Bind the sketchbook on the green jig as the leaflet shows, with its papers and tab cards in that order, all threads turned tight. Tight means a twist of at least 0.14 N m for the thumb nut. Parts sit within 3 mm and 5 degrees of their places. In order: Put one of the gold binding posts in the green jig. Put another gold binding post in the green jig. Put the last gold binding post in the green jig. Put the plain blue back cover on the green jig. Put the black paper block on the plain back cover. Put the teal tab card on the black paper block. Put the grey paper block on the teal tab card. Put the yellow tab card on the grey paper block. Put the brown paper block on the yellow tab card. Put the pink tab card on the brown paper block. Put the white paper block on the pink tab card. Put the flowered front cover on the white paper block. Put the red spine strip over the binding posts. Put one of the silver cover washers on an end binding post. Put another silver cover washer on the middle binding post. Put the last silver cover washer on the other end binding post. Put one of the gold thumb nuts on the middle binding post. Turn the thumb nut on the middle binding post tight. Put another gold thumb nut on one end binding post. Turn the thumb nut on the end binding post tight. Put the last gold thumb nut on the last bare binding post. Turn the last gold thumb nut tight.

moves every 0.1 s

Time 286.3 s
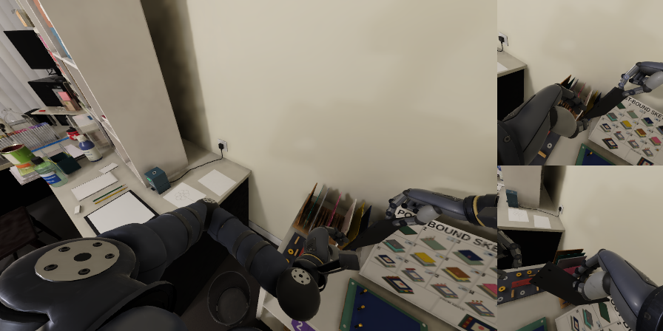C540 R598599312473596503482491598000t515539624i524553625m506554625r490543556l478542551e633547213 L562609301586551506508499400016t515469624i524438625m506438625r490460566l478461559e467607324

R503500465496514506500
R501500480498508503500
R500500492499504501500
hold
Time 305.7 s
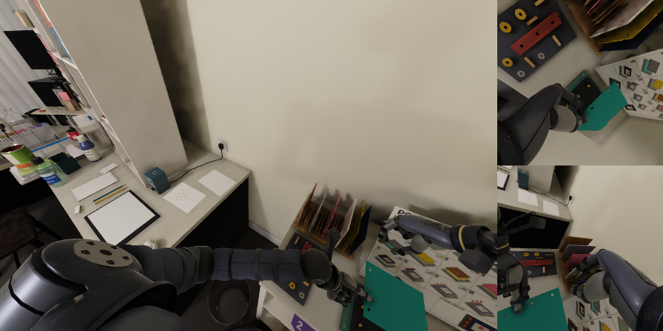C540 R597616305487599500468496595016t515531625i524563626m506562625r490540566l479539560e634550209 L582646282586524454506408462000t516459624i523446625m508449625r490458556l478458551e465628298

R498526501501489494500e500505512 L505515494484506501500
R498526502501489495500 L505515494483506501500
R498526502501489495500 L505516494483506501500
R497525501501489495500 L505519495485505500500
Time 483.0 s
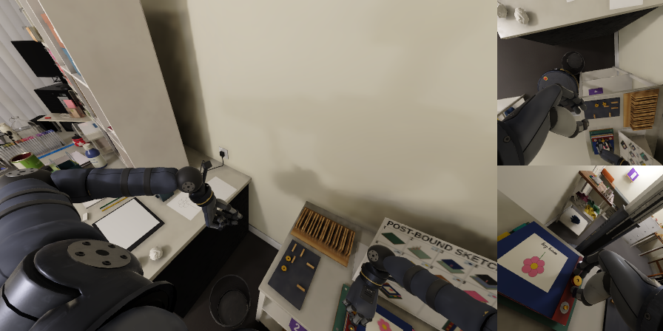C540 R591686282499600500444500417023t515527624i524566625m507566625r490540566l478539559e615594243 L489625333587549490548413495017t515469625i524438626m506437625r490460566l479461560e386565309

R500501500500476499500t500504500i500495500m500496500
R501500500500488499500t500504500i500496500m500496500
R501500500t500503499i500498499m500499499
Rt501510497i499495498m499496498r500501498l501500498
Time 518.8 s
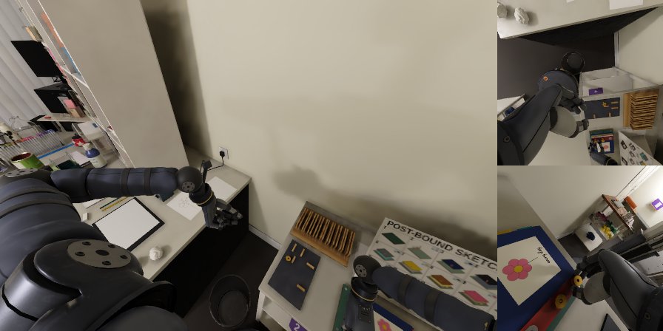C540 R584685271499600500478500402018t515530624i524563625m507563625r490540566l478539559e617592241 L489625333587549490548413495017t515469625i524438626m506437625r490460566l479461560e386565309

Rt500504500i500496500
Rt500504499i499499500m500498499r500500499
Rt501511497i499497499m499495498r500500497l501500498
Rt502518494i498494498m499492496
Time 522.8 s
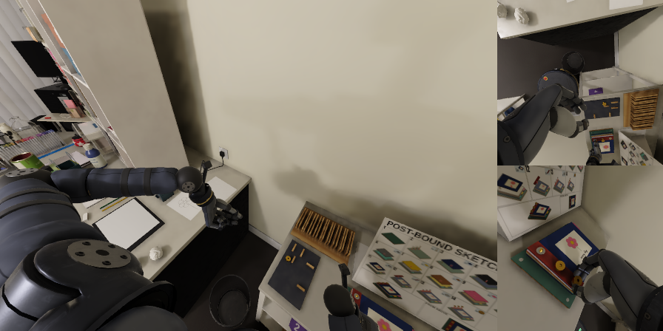C540 R584686271500600500591500457013t515532624i523561625m506560625r490543556l478541551e551637201 L489625333587549490548413495017t515469625i524438626m506437625r490460566l479461560e386565309

R500500501t501511497m500495498
R500500501500499500500t501505499i500498499m500498499
R500500500500497500500t500499500i500500499m500500499
R500500500500490500500t500498500i500502500m500502500
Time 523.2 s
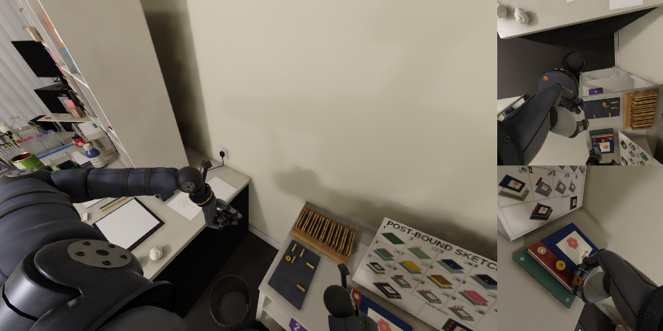C540 R584686271500600500592500461015t515531624i524562625m506561625r490543556l478541551e552637201 L489625333587549490548413495017t515469625i524438626m506437625r490460566l479461560e386565309

R500500500500482500500t500497500i500503500m500503500e516498484
R500500500500469500500i500503500m500503500
R500500500500456500500i500501500
R500500499500448500500m500502500e553480457
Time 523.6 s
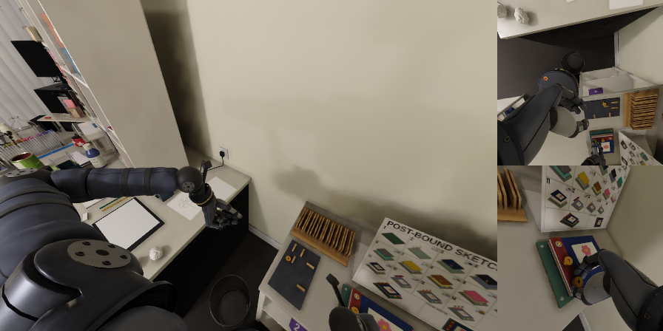C540 R584686271501600500599499514021t515529624i524564625m506564625r490543556l478541551e563635189 L489625333587549490548413495017t515469625i524438626m506437625r490460566l479461560e386565309

R500500499500444501500r500499501l500499501
R500500499500443501500
R500500499500443501500r500499502e569458479
R500500499500444501500i500501500r500500501l500500501
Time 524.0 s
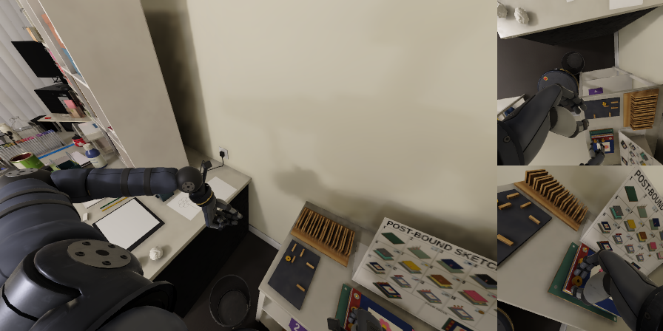C540 R584686271500600499554501584021t515528624i524564625m506565625r490542557l478541552e590620176 L489625333587549490548413495017t515469625i524438626m506437625r490460566l479461560e386565310

R500500500501447501500t500499500r500499504l501500502
R500500500501452501500i500502500m500501500r500499504l501498503
R501499500500457501500l501499505
R501499500500462501500r500500502l500500503
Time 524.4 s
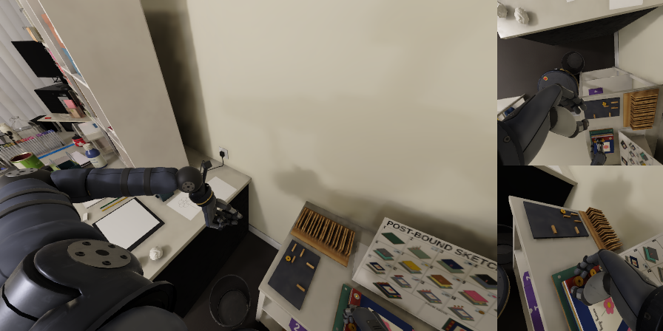C540 R583686271500600499487501599023t515528624i524566625m506566625r490541562l479539556e613602181 L489625333587549490548413495017t515469625i524438626m506437625r490460566l479461560e386565310

R502499501501466501500r500500502l500500503
R502499501501470501500r500500502
R502500501500474500500r500500502l500500502
R502500500500477500500r500500502e518475536
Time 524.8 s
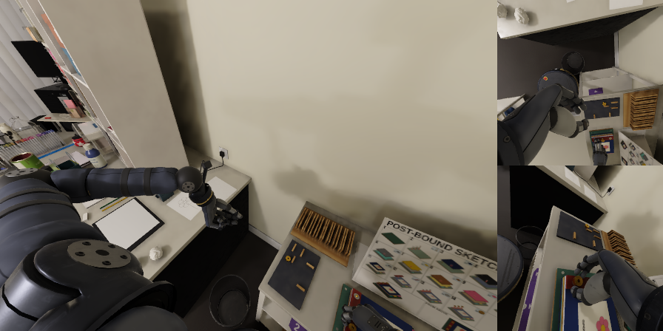C540 R584686271500600500447500585023t515528624i524566625m506566625r490541564l478539559e624590193 L489625333587549490548413495017t515469625i524438626m506437625r490460566l479461560e386565309

R501499501500479500500r500500502
R502499501500480500500l501500501
R500501500499476500500e500502511
R499500500500470500500
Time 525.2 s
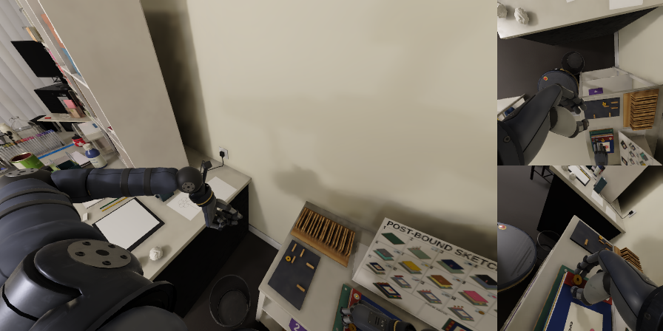C540 R584686271501600500421501561023t515528624i524566625m506566625r490541566l479539560e628585203 L489626333587549490548413495017t515469625i524438626m506437625r490460566l479461560e386565309

R499499499500463501500
R500499501500453500500
R499500501500446500500
R499500502500444500500e492509544
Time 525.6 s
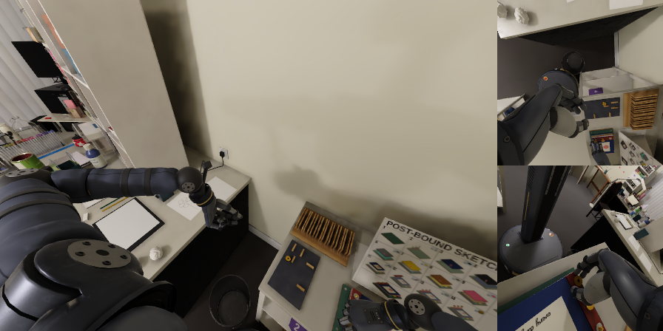C540 R584686271500600500400500494023t515528624i524566625m506566625r490541566l479539560e625591213 L489626333587549490549413495017t515469625i524438626m506437625r490460566l479461560e386565310

R500500501500443500500
R501500500500443499500
R500500500499443499500e486501545
R500500500500445499500
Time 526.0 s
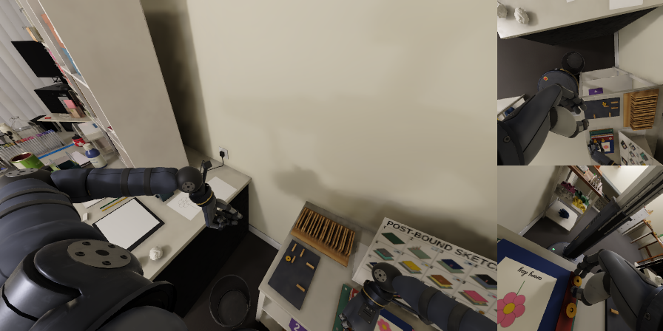C540 R584686271499600500439500421023t515528624i524566625m506566625r490541566l479539560e620592233 L489625333587549490549413495017t515469625i524438626m506437625r490460566l479461560e386565310

R501500501500451499500t500505500i500496500m500495500
R501501501500464499500e490497524
R501500501500478499500i500496500m500495500
R500500499500490499500t500499500i500496500m500499500
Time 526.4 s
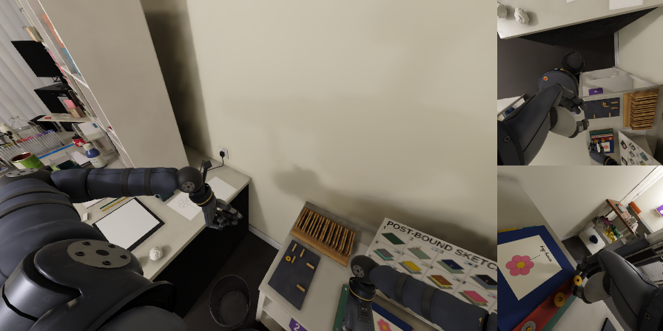C540 R584686271500600500482500402017t515531625i524562625m506562626r490541566l479539560e617591243 L489625333587549490548413495017t515469625i524438626m506437625r490460566l479461560e386565309

Rt501506498i500498499m500497498l500500499
Rt501513496i499496498m500494497r500500497l500500497
Rt502520494i499494498m500492497
R500500500t502518494r500500497
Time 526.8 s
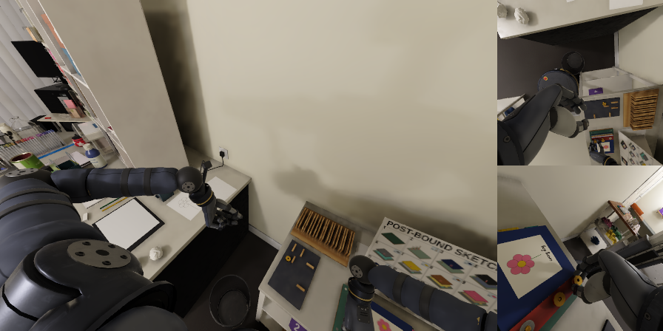C540 R584686271500600500483500402014t515533624i524561625m506562625r490541563l479539557e616591243 L489625333587549490548413495017t515469625i524438626m506437625r490460566l479461560e386565309

R500500500500504500500i499493498m499492497r500500497l501500498
R500500500500512500500m499491496l501501498
R501500499500524500500i498492497r500500497l501501498
R501500499500539500500t502515495r500500497l500500498
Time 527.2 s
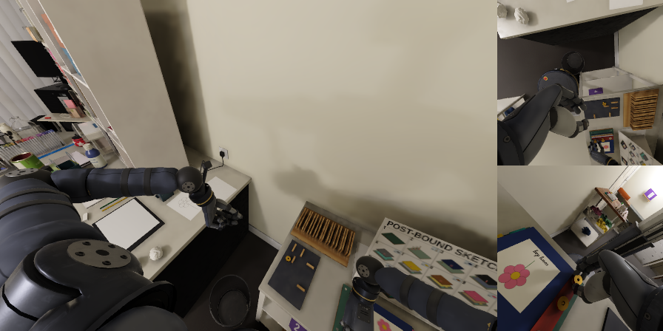C540 R584686271500600500457500410012t514534623i524561625m506561625r491541560l479540555e618592240 L489625333587549490548413495017t515469625i524438626m506437625r490460566l479461560e386565309

R500500499500550500500e513501467
R500500499500556500500m500492497r499501497l500500498
R500500499501558500500e515497456
R500500499501558500500
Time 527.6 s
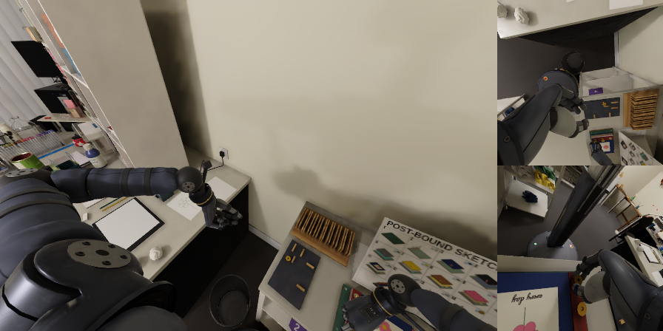C540 R584686271501600499404501472012t514534624i524561625m506561625r490541557l479540553e623592224 L489625333587549490548413495017t515469625i524438626m506437625r490460566l479461560e386565309

R500500500501557501500r500501499l500501499
R500500500501557501500e508489456
R500500500501553500500
R500500500501543500500r500501499l500501499
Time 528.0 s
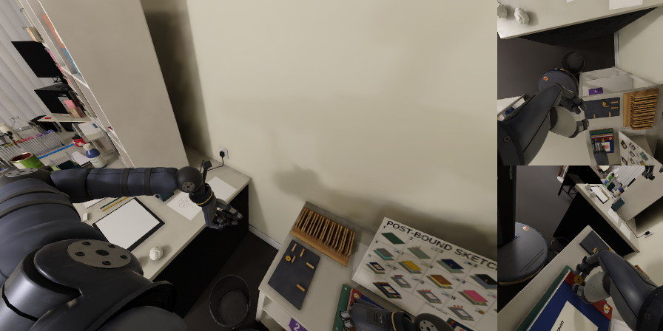C540 R584686271500600500414500550012t514534624i524561625m506561625r490542557l478541552e627588206 L489625333587549490548413494017t515469625i524438626m506437625r490460566l479461560e386565310

R500500500500534500500
R500500500500527500500
R499500500501523500500e498501486
R498500500500522501500
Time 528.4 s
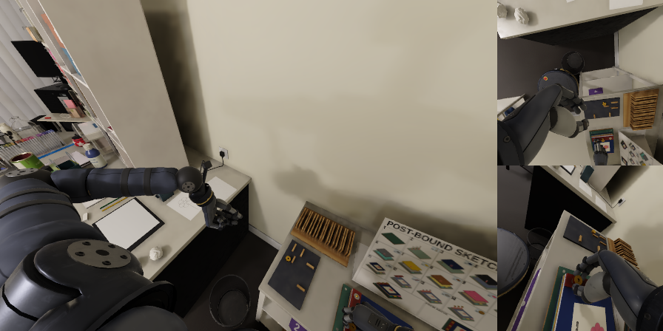C540 R584686271500600500437500577012t514534624i524561625m506561625r490542556l478542551e627586200 L489625333587549490548413495017t515469625i524438626m506437625r490460566l479461560e386565309

R499500500500522501500
R499500500500523500500
R499500500500524499500
R499500500500526499500
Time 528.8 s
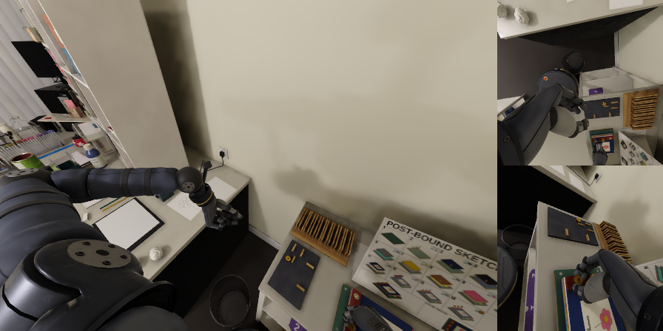C540 R584686271500600500471500596012t514534624i524561624m506561625r490542556l478542551e621594188 L489625333587549490548413495017t515469625i524438626m506437625r490460566l479461560e386565310

R499500501500529500500
R500500501500534500500
R500500501500539500500
R500500501500545499500t504516495
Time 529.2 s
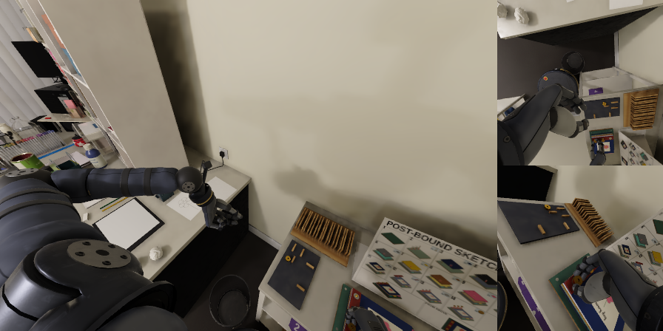C540 R584686271499600500524500597012t514533624i524561624m506561625r490542556l478542551e608607178 L489625333587549490549413495017t515469625i524438626m506437625r490460566l479461560e386565310

R500500501499550499500e444544492
R501500501499555499500
R501500501500558499500e430545515
R501500500500559500500
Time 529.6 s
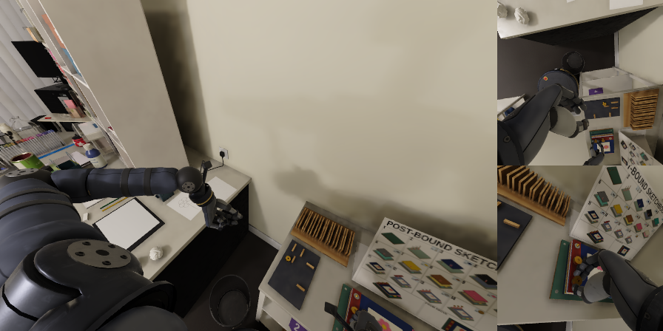C540 R584686271500600501587500548012t515533624i524561624m506560625r490542556l478542551e581626178 L489625333587549490548413495017t515469625i524438626m506437625r490460566l479461560e386565310

R500500500499558500500e435533539
R500500500498557500500e447524547
R500500500498552500500e460515547
R500500500499538500500
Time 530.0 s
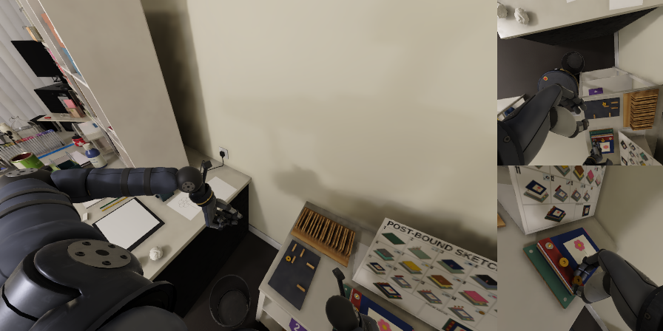C540 R584686271500600501598500479012t515533624i524561624m506560625r490542556l478542551e558636195 L489625333587549490548413495017t515469625i524438626m506437625r490460566l479461560e386565309

R500500500499524500500
R500500500499512500500
hold
hold
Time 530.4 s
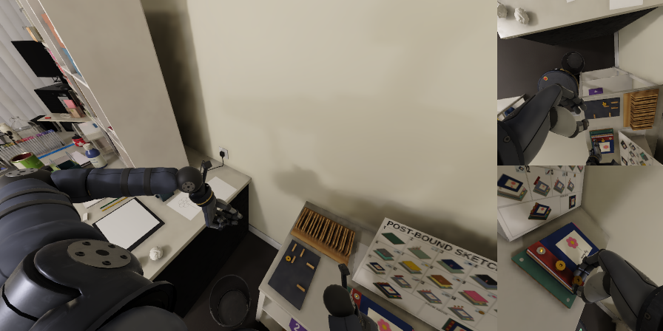C540 R584686271501600501590500457012t515533624i524561624m506560625r490542556l478542551e553637201 L489625333587549490548413495017t515469625i524438626m506437625r490460566l479461560e386565309

R500500500499498501500t502511497i499496499m500496499
R500500500499495501500t500503500i500499500m500499500
R500500500500489500500t500499500i500501500m500501500
R500500500500480500500t500498500i500502500m500502500
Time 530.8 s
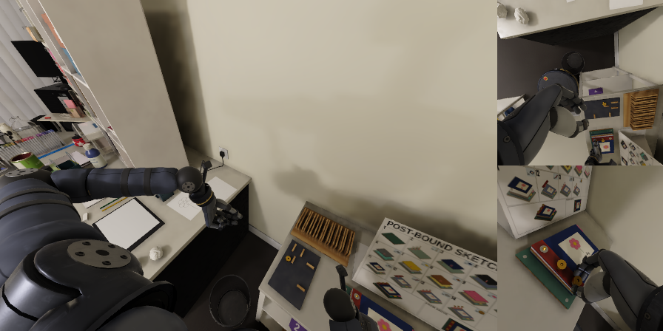C540 R584686271501600501595499469016t515531625i524562625m506561625r490542556l478542551e555637199 L489625333587549490548413495017t515469625i524438626m506437625r490460566l479461560e386565309

R500500500499466501500t500497500i500504500m500504500e531493470
R500501500499453501500i500503500
R500501499500446500500i500501500
R499500499500443500500t500500499i500499500e563469462
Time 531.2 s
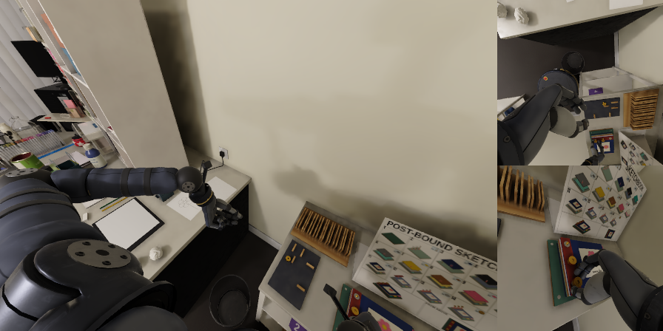C540 R584686271501600500592499538022t515528625i524565625m506565625r490542556l478542551e572631184 L489625333587549490548413495017t515469625i524438626m506437625r490460566l479461560e386565309

R499500499500442501500t500501499
R499500499499443501500
R499500499500445501500e565453495
R500500500500447501500t500499500m500501500r500499502l500499501
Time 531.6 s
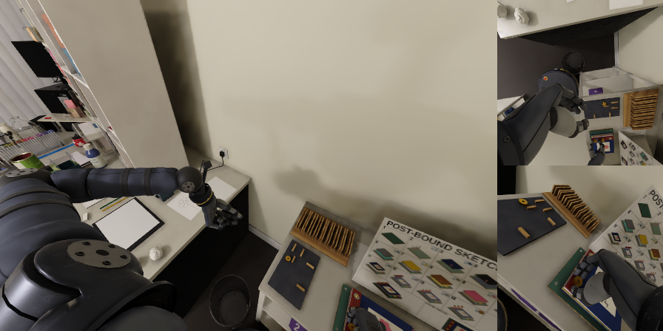C540 R584686271501600500532500595020t515529624i524564625m506565625r490542556l478542551e600614176 L489625333587549490548413495017t515469625i524438626m506437625r490460566l479461560e386565309

R501500499500452501500i500502501r500497503l501498505
R501500499500457501500r500498506l500499503
R501500500500463501500m501501500r500499504l501498504
R501500500500468501500i500501500r500500503l501498503
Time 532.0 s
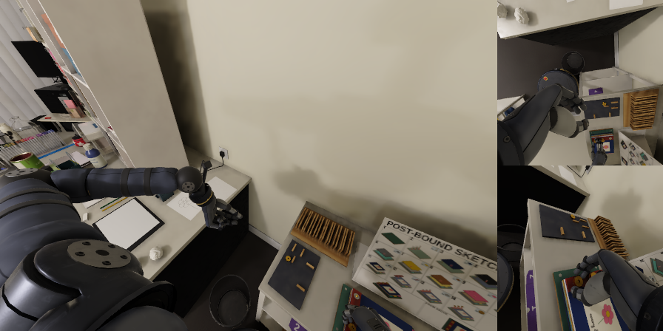C540 R583686271500600500472500596023t515528624i524566626m506566625r490540561l478540555e618597185 L489625333587549490548413495017t515469625i524438626m506437625r490460566l479461560e386565309

R501500500500472500500r500500502l501498503
R502500500500475500500r500500502l500500502
R501500500500478501500r500500502l500500502
R502500501500480500500r500500502
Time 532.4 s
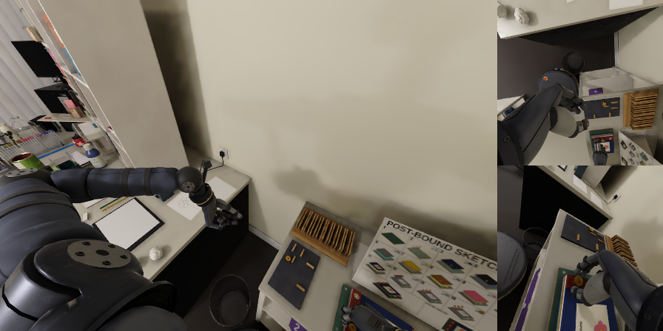C540 R584686271500600500439500579023t515528624i524566626m507566625r490540564l479539558e627587199 L489625333587549490548413495017t515469625i524438626m506437625r490460566l479461560e386565309

R502500501499481499500r500500502e506489522
R501500500499478500500e499503508
R499500500500471501500r500500501l500501501
R499499499500463501500
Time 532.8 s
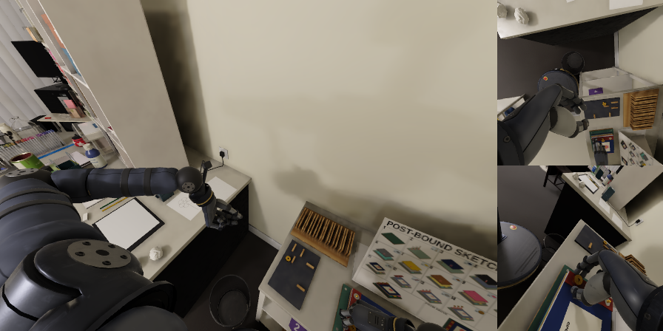C540 R584687271500600500414500551023t515528624i524566626m507566625r490540566l479539559e628586205 L489625333587549490548413495017t515469625i524438626m506437625r490460566l479461560e386565310

R499499500500454500500
R500500501500447500500
R500500502500443500500
R500500501500442500500e490506548
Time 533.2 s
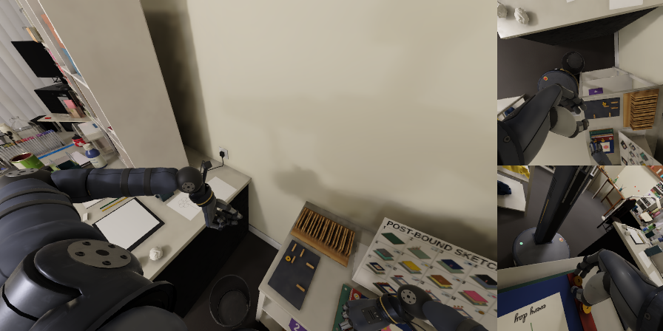C540 R584686271499600500404499473023t515528624i524566626m507566625r490540566l479539560e624591218 L489626333587549490549413495017t515469625i524438626m506437625r490460566l479461560e386565309

R500500501500443499500
R501500501500443499500
R500500500500444499500e485499540
R500500500500451499500t500503501i500494500m500495500
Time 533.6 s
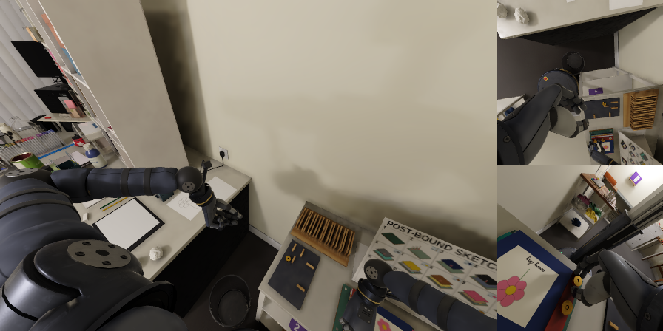C540 R584686271499600500456500410023t515528624i524566626m507566625r490540566l479539560e619592237 L489625333587549490548413495017t515469625i524438626m506437625r490460566l479461560e386565309

R501500500500464499500
R501500500500478499500t500504500i500494500m500495500
R500500500500490499500i500499500m500499500
Rt501507498i499497499m500497499l500500499
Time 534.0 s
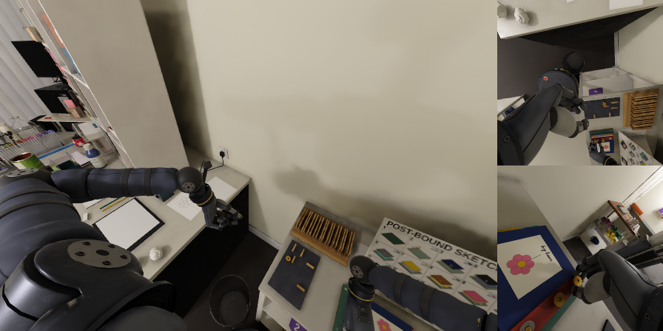C540 R584686271500600500483500402016t515530625i524561626m507562626r490540566l479539560e616592243 L489626333587549490548413495017t515469625i524438626m506437625r490460566l479461560e386565309

Rt502514496i499494497m499494497r500500497l500500497
Rt502518494i498491497m499491496l501500497
R500500500r500500497
R500500500500504500500i498491497r500500497l501501498
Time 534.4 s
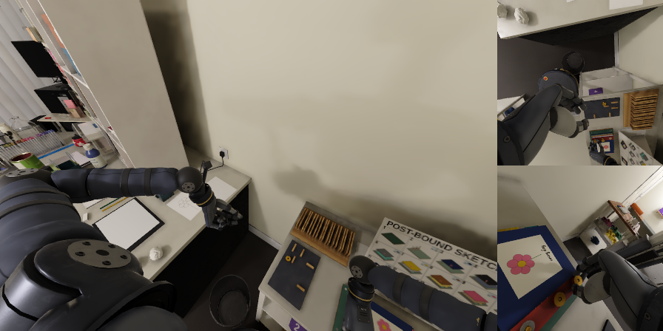C540 R584686271500600500482500402013t515533624i523560625m506561625r490540563l479539557e616592243 L489626333587549490548413495017t515469625i524438626m506437625r490460566l479461560e386565309

R500500500500512500500r500500497l501500498
R500500500500523500500t501516495i499490497l500500498
R501500499500538500500r500500497l500500498e511500479
R501500499500550500500
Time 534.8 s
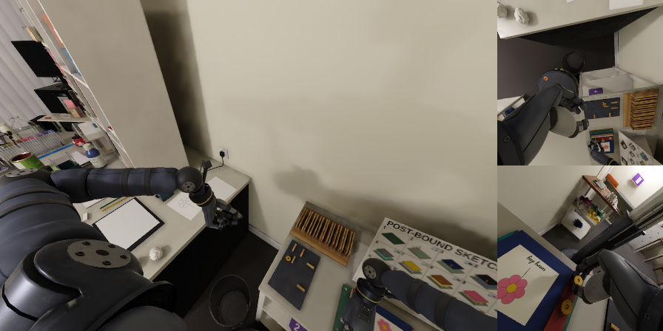C540 R584686271500600500449500414012t513533624i524559625m506561625r491540560l479540554e619592238 L489625333587549490548413495017t515469625i524438626m506437625r490460566l479461560e386565309

R501500500500556500500t503516495r500501497l500501498
R500500500501557500500e514497456
R500500499501557500500
R500500499501557501500t504515495i498492497r499501499l500501498
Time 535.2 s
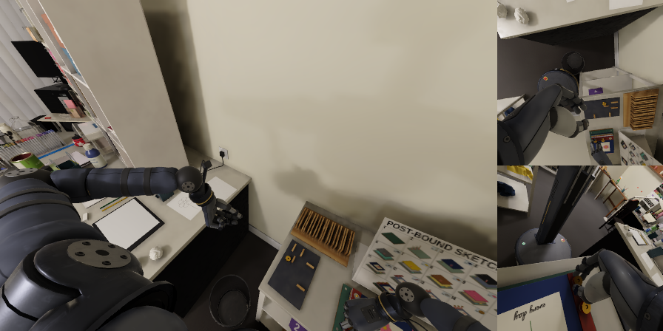C540 R584686271500600499400500492012t513533624i525559625m506561625r491541557l479541552e624591220 L489625333587549490548413495017t515469625i524438626m506437625r490460566l479461560e386565309

R500500500501555500500e508490457
R501500500501550500500
R500500500501541500500t505515495r500502499
R500500500501532500500
